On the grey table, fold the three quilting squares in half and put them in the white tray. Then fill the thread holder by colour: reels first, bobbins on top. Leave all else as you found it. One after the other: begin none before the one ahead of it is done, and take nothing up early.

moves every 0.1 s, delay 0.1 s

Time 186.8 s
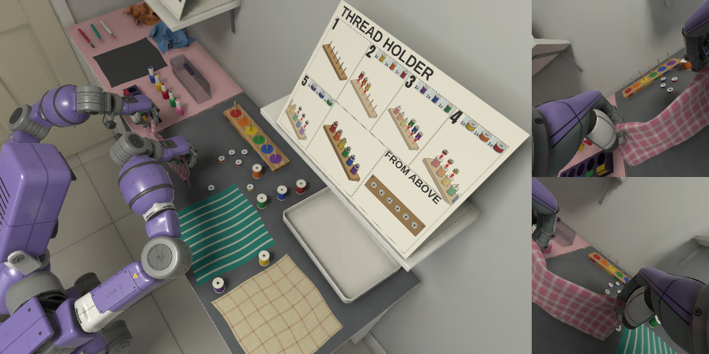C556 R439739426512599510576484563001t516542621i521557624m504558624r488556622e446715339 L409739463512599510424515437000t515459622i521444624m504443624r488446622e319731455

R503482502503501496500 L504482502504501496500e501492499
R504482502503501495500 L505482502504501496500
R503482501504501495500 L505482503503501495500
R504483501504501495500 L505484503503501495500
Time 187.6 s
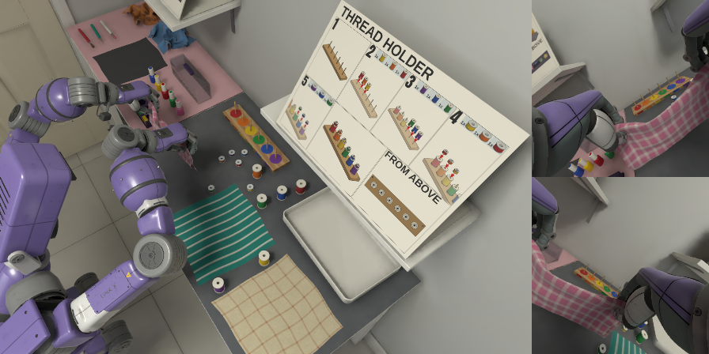C556 R443725428524595519575470559001t516542621i521557624m504558624r488556622e444709338 L413726465523595518425530441000t515458622i521444624m504443624r488446622e321727455

hold
hold
hold
hold
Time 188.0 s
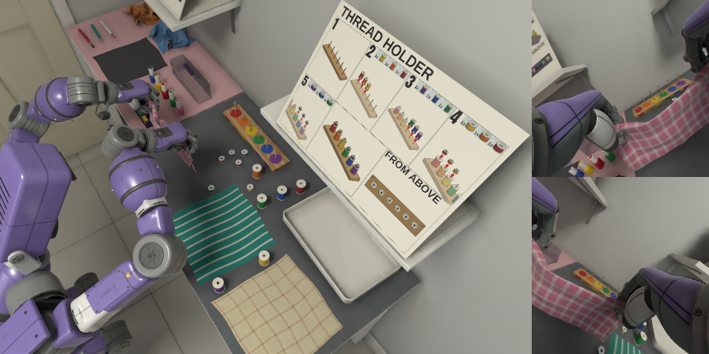C556 R443725428524595519575469559001t516542621i521557624m504558624r488556622e444708338 L414725465525595519425531441000t515458622i521444624m504443624r488446622e321727455

Rr500499500
hold
hold
hold
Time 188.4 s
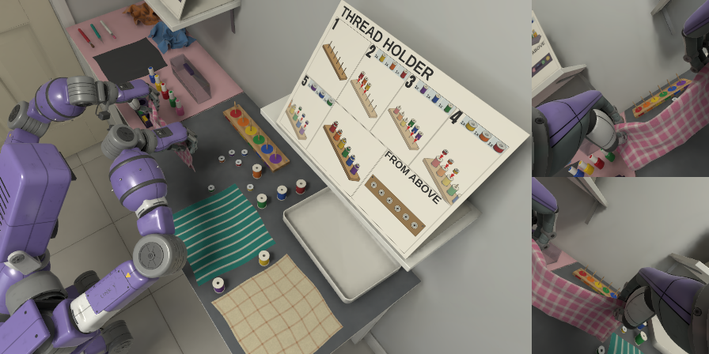C556 R443725428524595519575469559001t516542621i521557624m504558624r488555622e444708338 L414725465525595519425531441000t515458622i521444624m504443624r488446622e321727455

hold
hold
hold
B500498500
B502494500
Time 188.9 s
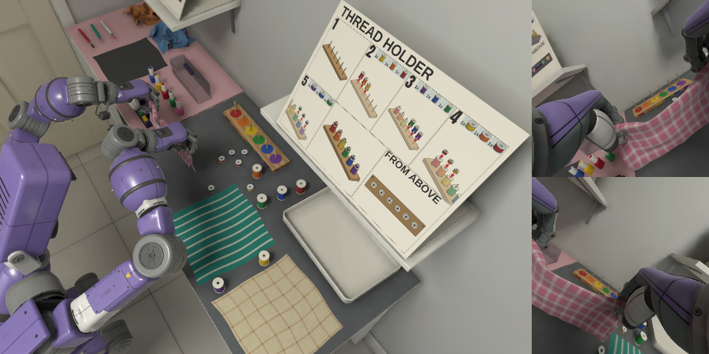C556 R443725428524595519575469559001t516542621i521557624m504558624r488555622e444708338 L414725465525595519425531441000t515458622i521444624m504443624r488446622e321727455

B504489499
R501500500 B506484499
B508480499
B510477499
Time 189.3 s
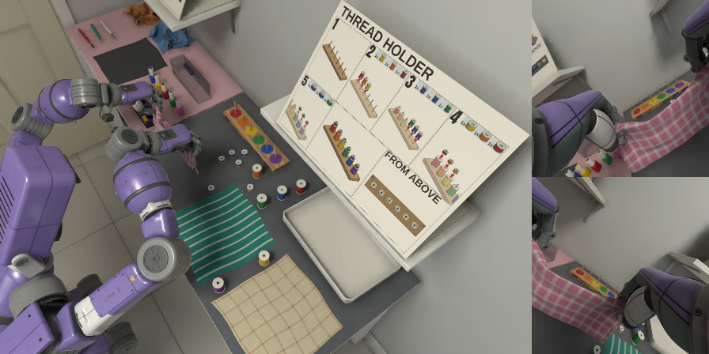C556 R447725425524595519575469559001t516542621i521557624m504558624r488555622e447708335 L418725463525595518425531442000t515458622i521444624m504443624r488446622e325727452

B511474499
B512470499
B512468498
B513465498
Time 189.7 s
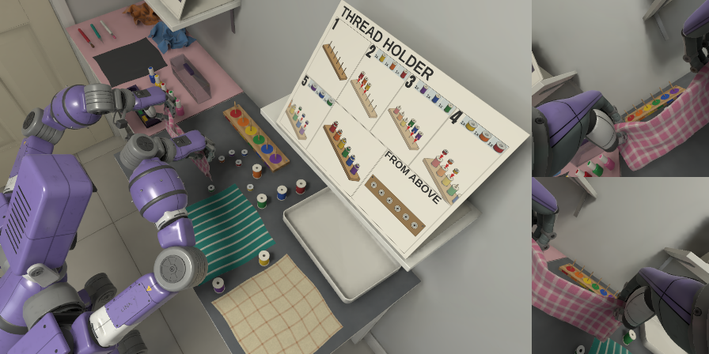C556 R457725419524595519575469558001t516542621i521557624m504558624r488555622e458708330 L428725457525595518425531442000t515458622i521444624m504443624r488446622e336727447

B514464498
B515462498
B515461498
B516461498
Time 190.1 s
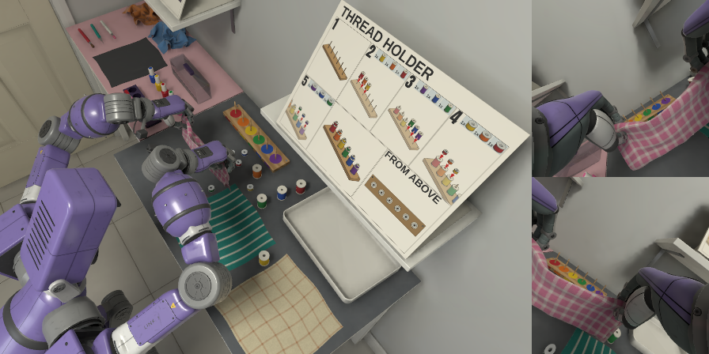C556 R472725410524595519575469558001t516542621i521557624m504558624r488555622e472708321 L444725448525595518424531442000t515458622i521444624m504443624r488446622e351727439

B515462498
B515463498
B514464499
B514465499
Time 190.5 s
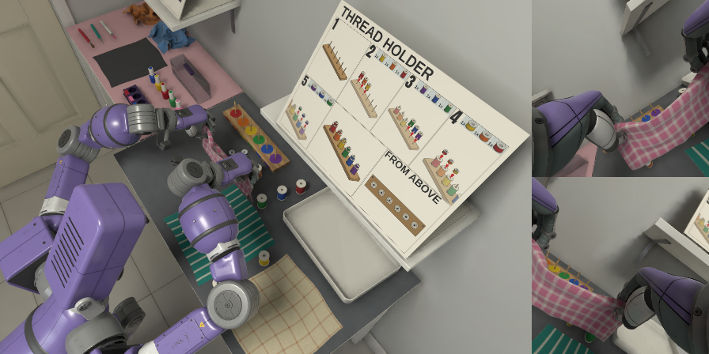C556 R488725401524595519576469557001t516542621i521557624m504558624r488555622e488708311 L460725439525595518424531443000t515458622i521444624m504443624r488446622e367727430

B513467498
B512469498
B511472498
B509476499
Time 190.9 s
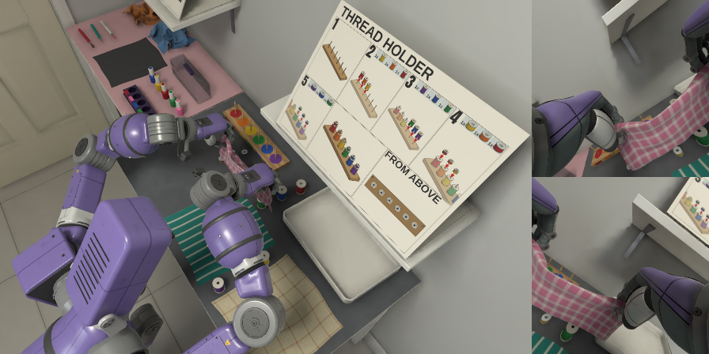C556 R502725393524595519576469557001t516542621i521557624m504558624r488555622e501708303 L474725430525595518424531443000t515458622i521444624m504443624r488446622e381727422

B508480499
B506484499
B505488499
B503492500
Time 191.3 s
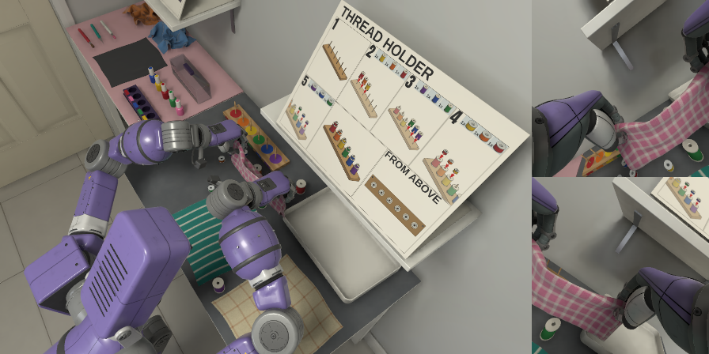C556 R511725387525595519576469557001t516542621i521557624m504558624r488555622e509708298 L483725425525595518424531443000t515458622i521444624m504443624r488446622e390727417

hold
hold
hold
hold
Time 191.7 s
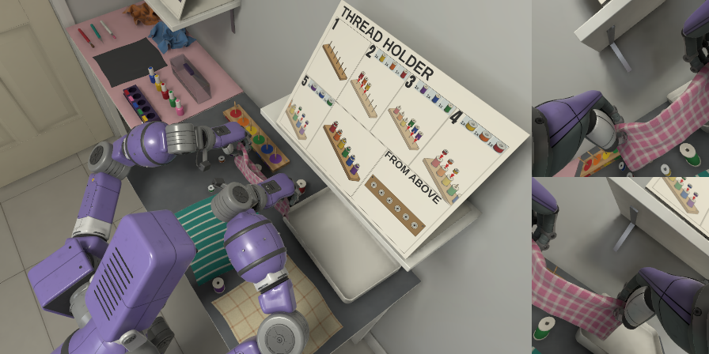C556 R513725386525595519576469557001t516542621i521557624m504558624r488555622e511708296 L484725424525595518424531443000t515458622i521444624m504443624r488446622e392727416

R504500497 L504500497
R507500493 L508500494
R511500490500501500500 L512500490
R513500488 L514500488500501500500
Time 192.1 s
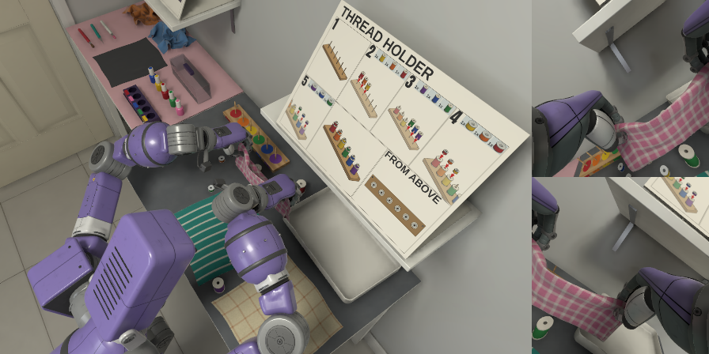C556 R514725385525595518576469557001t516542621i521557624m504558624r488555622e512708295 L486725423525595518424531443000t515458622i521444624m504443624r488446622e393727416

R515501485 L516500486
R518501483500501500500 L519500484
R520500482 L521500483500501500500
R521500481500501500500 L522501482
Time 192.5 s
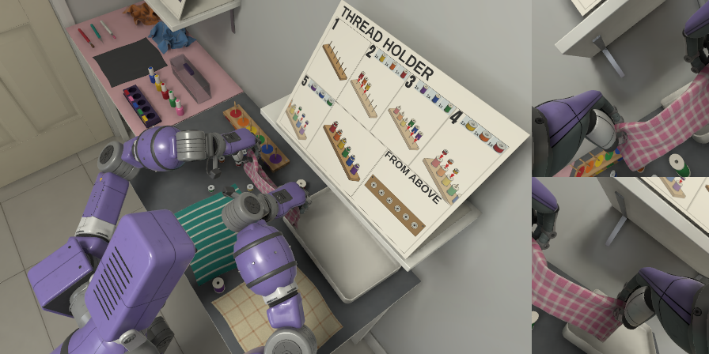C556 R520725379525595518577469556001t516542621i521557624m504558624r488555622e515710289 L493725417525595518423531444000t515458622i521444624m504443624r488446622e400726415

R521500481500501500500 L522501482501501500500
R521500481 L522501481e521493493
R521501480500501500500 L522501481500501500500
R520501481500502500500 L522500482
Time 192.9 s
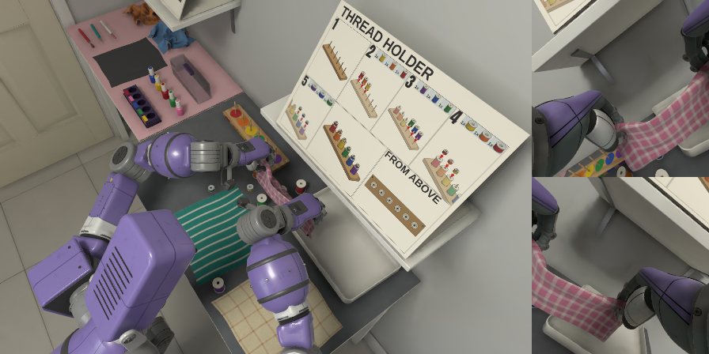C556 R529725371525595518578469555001t516542621i521557624m504558624r488555622e519712280 L502725410525595518422531445000t515458622i521444624m504443624r488446622e410724413

R521501481 L523501482500501499500
R522501479 L524501481500501499500
R524501477500501500500 L525501478500502500500
R526501476 L527501476e526492485
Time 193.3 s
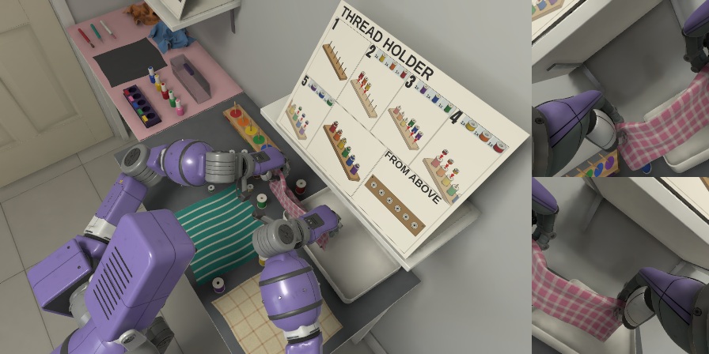C556 R538725363526595518579469553001t516542621i521557624m504558624r488555622e521714271 L512725402526595517422531446000t515458622i521444624m504443624r488446622e419723409

R526502476499502500500 L528501477
R526502476 L528501478500501499500
R523502479500501500500 L524502480
R520502482 L520503482500501500500
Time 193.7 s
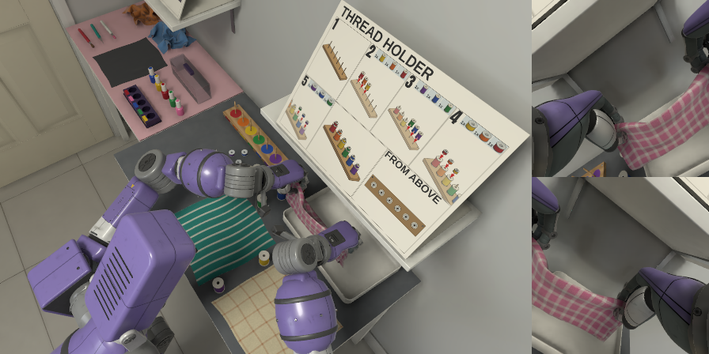C556 R549726352526595516580469552001t516542621i521557624m504558624r488555622e523717262 L524726392526595517421531448000t515458622i521444624m504443624r488446622e430720402

R514502487500501500500 L515503487
R510503491 L510503492500501500500
R505505496 L505505496
R502507498 L502507499
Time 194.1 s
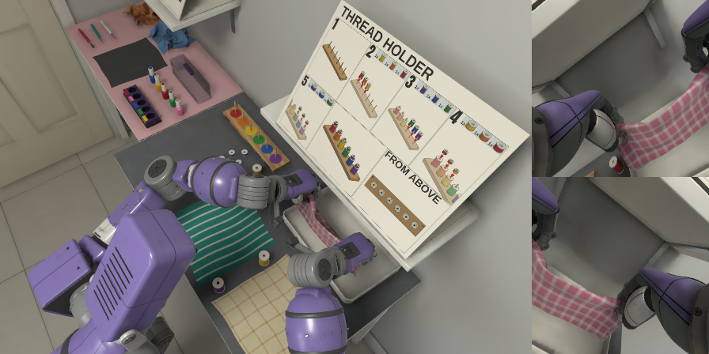C556 R556727346526595516580469551001t516542621i521557624m504558624r488555622e523720257 L530727386526595517420531449000t515458622i521444624m504443624r488446622e437720397

R500509500 L500510500
R500511501500500501500 L500511501499500501500
R499510501499500501500 L500510501
R500508500 L500507500
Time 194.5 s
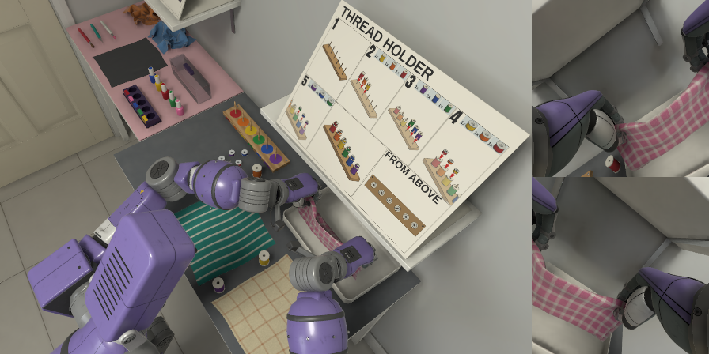C556 R556731346525595516580470551001t516542621i521557624m504558624r488555622e523721256 L531731386525595516420530449000t515458622i521444624m504443624r488446622e437722398

L500504500
L500502500
hold
hold
